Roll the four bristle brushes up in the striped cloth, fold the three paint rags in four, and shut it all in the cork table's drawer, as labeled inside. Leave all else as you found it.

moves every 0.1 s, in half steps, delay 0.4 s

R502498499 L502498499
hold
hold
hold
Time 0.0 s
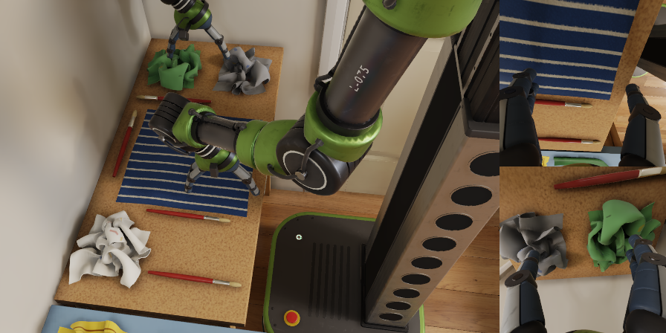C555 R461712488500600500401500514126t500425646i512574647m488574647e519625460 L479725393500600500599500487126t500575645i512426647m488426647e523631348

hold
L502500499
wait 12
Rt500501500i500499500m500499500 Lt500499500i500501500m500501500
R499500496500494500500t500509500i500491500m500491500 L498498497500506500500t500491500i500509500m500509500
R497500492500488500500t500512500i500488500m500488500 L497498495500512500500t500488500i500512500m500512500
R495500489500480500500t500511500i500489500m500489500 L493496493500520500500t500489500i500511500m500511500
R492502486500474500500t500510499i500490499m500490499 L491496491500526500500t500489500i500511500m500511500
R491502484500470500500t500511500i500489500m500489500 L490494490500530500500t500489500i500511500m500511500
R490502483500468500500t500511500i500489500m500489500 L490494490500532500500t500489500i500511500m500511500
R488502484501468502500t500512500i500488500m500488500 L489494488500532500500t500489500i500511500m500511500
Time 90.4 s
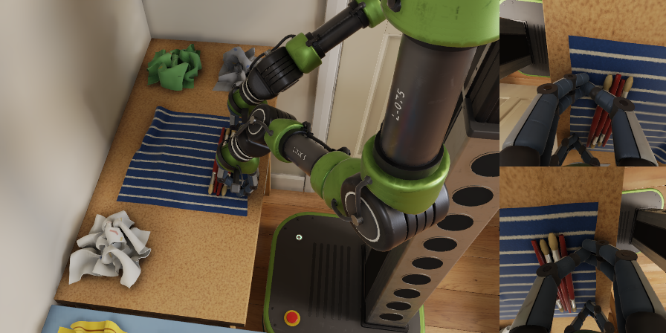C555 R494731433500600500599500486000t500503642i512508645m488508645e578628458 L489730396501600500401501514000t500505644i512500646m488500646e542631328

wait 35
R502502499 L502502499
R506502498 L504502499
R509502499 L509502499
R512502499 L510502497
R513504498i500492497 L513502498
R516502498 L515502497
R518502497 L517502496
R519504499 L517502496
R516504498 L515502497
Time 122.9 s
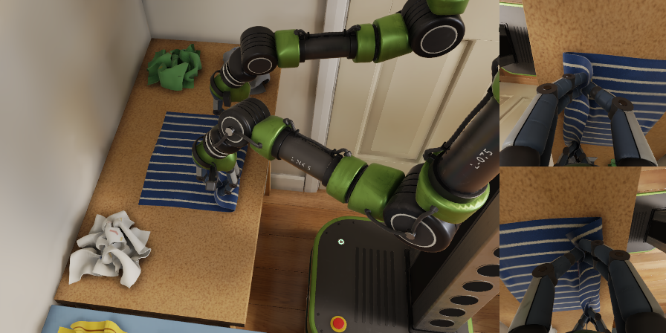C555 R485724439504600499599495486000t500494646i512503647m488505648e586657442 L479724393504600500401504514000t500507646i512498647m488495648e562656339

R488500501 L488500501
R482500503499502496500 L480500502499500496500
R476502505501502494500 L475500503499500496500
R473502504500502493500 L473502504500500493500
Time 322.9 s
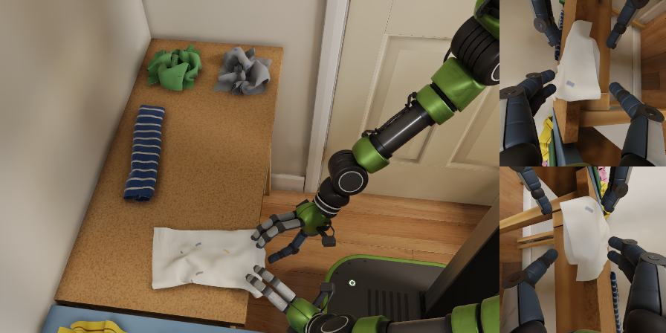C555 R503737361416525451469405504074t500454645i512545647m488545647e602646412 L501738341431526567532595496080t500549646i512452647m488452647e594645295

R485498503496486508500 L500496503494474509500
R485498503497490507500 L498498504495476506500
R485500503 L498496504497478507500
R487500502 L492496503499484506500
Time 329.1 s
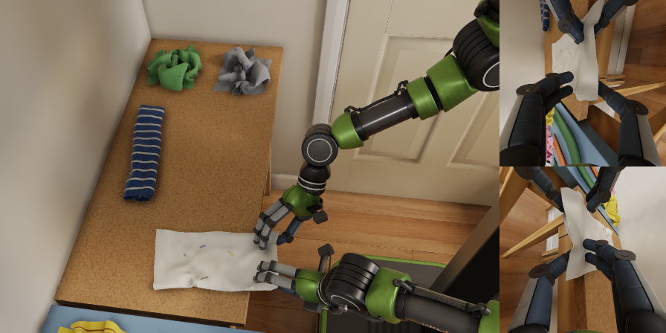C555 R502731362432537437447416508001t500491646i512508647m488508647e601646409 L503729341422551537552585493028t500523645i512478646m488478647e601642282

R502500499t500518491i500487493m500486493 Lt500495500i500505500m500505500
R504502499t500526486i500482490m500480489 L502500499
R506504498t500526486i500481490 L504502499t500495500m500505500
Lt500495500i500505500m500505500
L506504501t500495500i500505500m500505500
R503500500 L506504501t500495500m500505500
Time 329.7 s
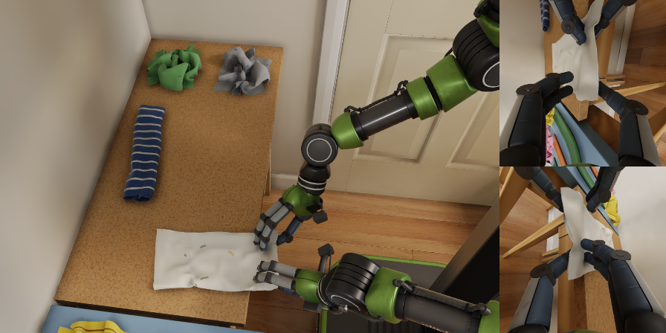C555 R502731362432537437447416508000t500490647i512505647m488507648e601646409 L503729341422551537552585493024t500521645i512480646m488480647e601642282

L507506500t500495500i500505500m500505500
Lt500495500i500505500m500505500
L506506498t500495500i500505500m500505500
Lt500495500i500505500m500506500
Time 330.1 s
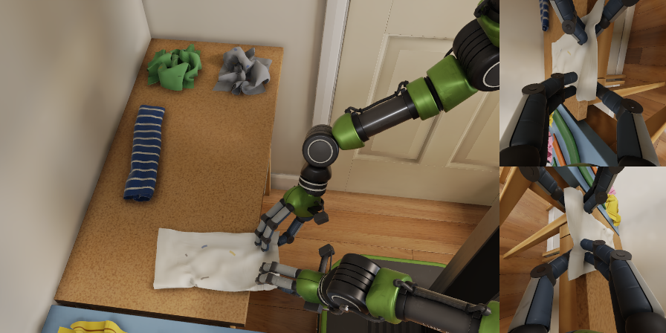C555 R503731361432537437447416508000t500491647i512505647m488507648e601646409 L504729341422551537552585493014t500516645i512485646m488485647e601642282

L506506498t500495500i500505500m500506500
L504502499t500495500i500505500m500506500
Lt500494500i500506500m500507499
Lt500498499i500506499
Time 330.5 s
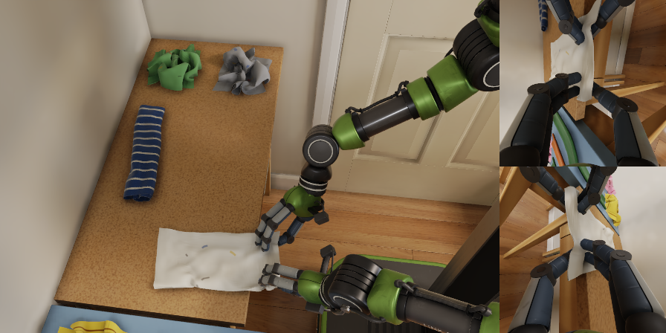C555 R503731361432537437447416508000t500491646i512505647m488507648e601646409 L504730341422551537552585493003t500510645i512490647m488491647e601642282

Lt500492497i500506498m500508497
Lt500483492i500512494m500515493
Lt500476487i500517491m500520490
Lt500474485i500519490m500521489
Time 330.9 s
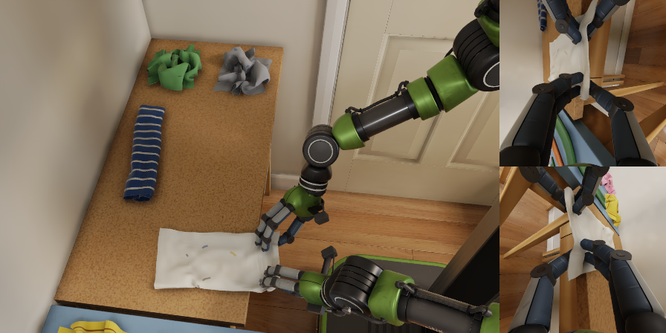C555 R503731361432537437447416508000t500491646i512505647m488507648e601646409 L505731341422551537552585493000t500508647i512494648m488493649e601642282

hold
Lt500475486
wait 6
R507494500 L506494498500500497500
R516488498500500497500 L510488497
R527480496501502494500 L519480496501502494500
R535474495501502494500 L525474494503504493500
R540470494501504492500 L530470494501504492500
R541468493501504492500 L530468494501504492500
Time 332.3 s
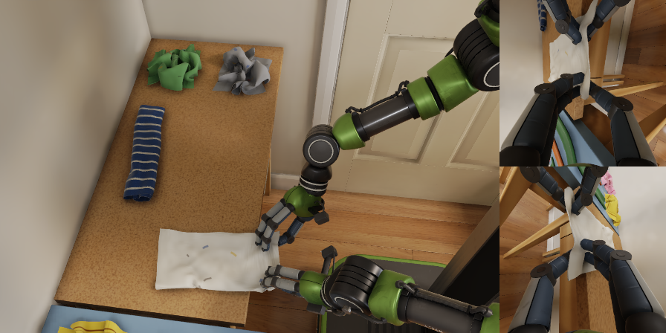C555 R504731361432537437447416508000t500491646i512505647m488507648e602646409 L505730341423551537553585493000t500507647i512495647m488494648e601642281

R540466494501504492500 L530468494501504492500
R540466494501504492500 L528466495501504492500
R538466495501504492500 L528466495501504492500
R540464494501504492500 L528466495501504492500
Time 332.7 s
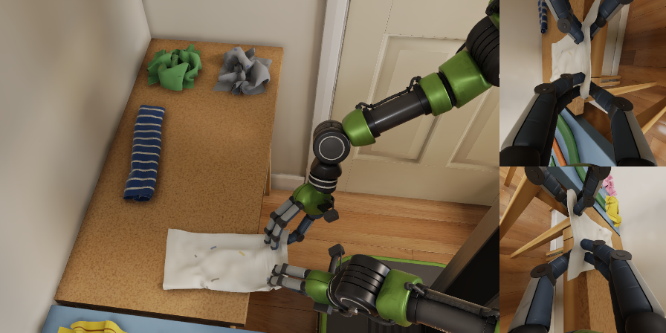C555 R509727360433541439443418508000t500491646i512505647m488507648e609645411 L510726340426554539556582493000t500507647i512495647m488494648e605640279

R538464495501504492500 L528468495503504490500
R538464495501504492500 L527468496504504492500
R532470497 L522472497503504493500
R525476497502502496500 L519476496
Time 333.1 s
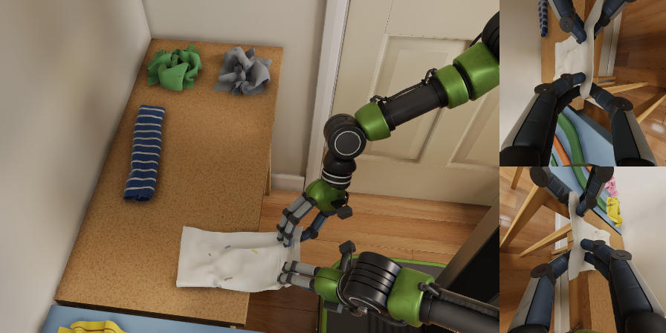C555 R516721359433545441440421509000t500491646i512505647m488507648e616643415 L514721339429558541560579492000t500507647i512496647m488495648e610638277

R516486498 L510486497500502497500
hold
L502498499
hold
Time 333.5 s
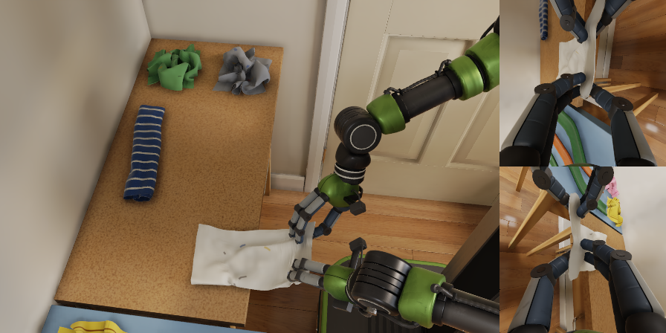C555 R521717359434548442437423509000t500491646i512505647m488507648e620641417 L518717338433560544563577492000t500507647i512496647m488495648e613636276

hold
R510498500499500498500 L509498499
R518496497 L516498498499500498500
R525496497499500496500 L522496497
R525496497 L524496495500500497500
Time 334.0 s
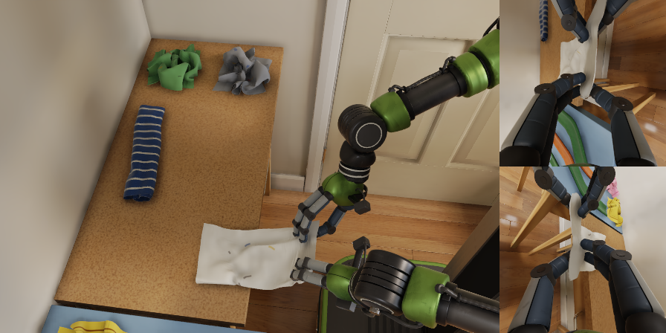C555 R522715359434548443436423509000t500491646i512505647m488507648e622641419 L519715338433560544564577492000t500507647i512496647m488495648e614636276

R518498497 L518498497
R509498499 L509498499
R496494501499500496500 L496494501499500496500
R485488503500502493500 L484490502500500493500
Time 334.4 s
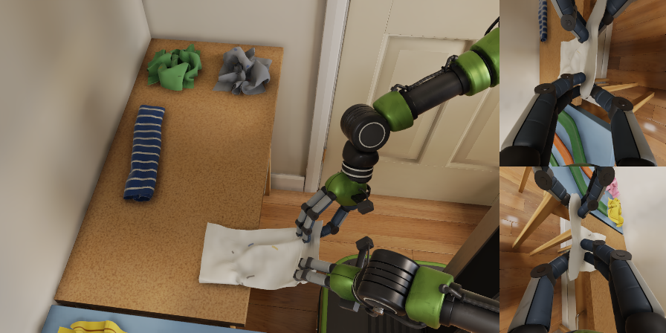C555 R525715358434549443435424509000t500491646i512505647m488507648e624640420 L521715338434561544564576491000t500507647i512496647m488495648e615634274

R469480505501502487500 L469482505501502487500
R460476506500502483500 L460476506500502483500
R451470507501502480500 L451470507499504478500
R451470507499502478500 L449468507499504478500
